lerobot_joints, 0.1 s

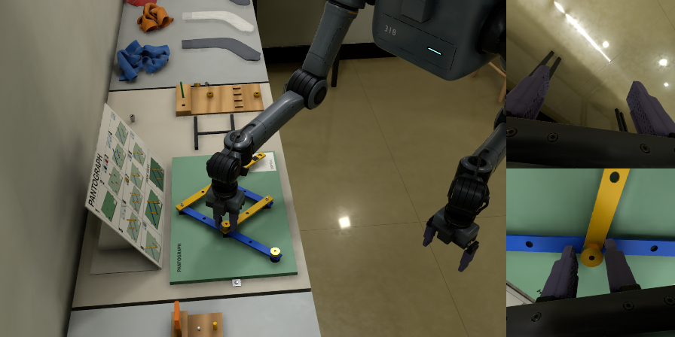R joints 24 -1 -6 63 -16 -86 -6, 558 -176 60, 1 0 -100, -48 88 -1, 34. L joints -31 -3 9 130 14 -99 -23, 242 308 128, 0 0 -100, 0 100 0, 94. Torso joints 537. Base. Camera 1176 670 1220, -48 -56 -67, -76 65 0
{"right_j1.pos": 23.9, "right_j2.pos": -1.3, "right_j3.pos": -6.5, "right_j4.pos": 62.6, "right_j5.pos": -16.0, "right_j6.pos": -85.9, "right_j7.pos": -6.2, "right_grip.pos": 36, "left_j1.pos": -31.4, "left_j2.pos": -3.1, "left_j3.pos": 9.0, "left_j4.pos": 129.9, "left_j5.pos": 13.6, "left_j6.pos": -98.7, "left_j7.pos": -22.8, "left_grip.pos": 100, "t1.pos": 536.7, "forward.pos": 0.0, "left.pos": 0.0, "turn_left.pos": 0.0}

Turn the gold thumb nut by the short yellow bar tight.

{"right_j1.pos": 25.5, "right_j2.pos": -0.2, "right_j3.pos": -5.4, "right_j4.pos": 60.3, "right_j5.pos": -28.7, "right_j6.pos": -85.0, "right_j7.pos": -20.5, "right_grip.pos": 36, "left_j1.pos": -31.3, "left_j2.pos": -3.1, "left_j3.pos": 9.0, "left_j4.pos": 129.9, "left_j5.pos": 13.6, "left_j6.pos": -98.7, "left_j7.pos": -22.7, "left_grip.pos": 100, "t1.pos": 536.7, "forward.pos": 0.0, "left.pos": 0.0, "turn_left.pos": 0.0}
